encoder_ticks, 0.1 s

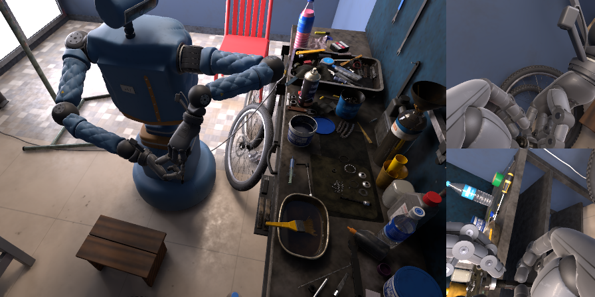R joints 83 -5 -91 71 -84 9 -92, 504 311 85, -42 90 4, 81 40 -44, 0, tips 18 36 107, 24 52 109, 6 45 63, -14 43 56. L joints 143 76 -120 126 85 -60 31, 503 305 136, -1 0 -100, -93 36 1, 24, tips 17 -27 124, 25 -67 125, 6 -67 125, -13 -40 67. Torso joints 213. Camera 1057 563 876, -63 -13 -76, -20 98 0
2996,1989,1008,2860,1088,2146,999,0,18,36,107,24,52,109,6,45,63,-14,43,56,3676,2910,688,3480,3019,1360,2400,24,17,-27,124,25,-67,125,6,-67,125,-13,-40,67,213

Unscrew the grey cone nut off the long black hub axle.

2996,1989,1009,2860,1088,2146,999,0,24,51,101,23,33,90,6,45,63,-13,43,56,3638,2915,717,3407,3192,1394,2072,24,17,-27,124,25,-68,125,6,-67,124,-13,-40,66,213
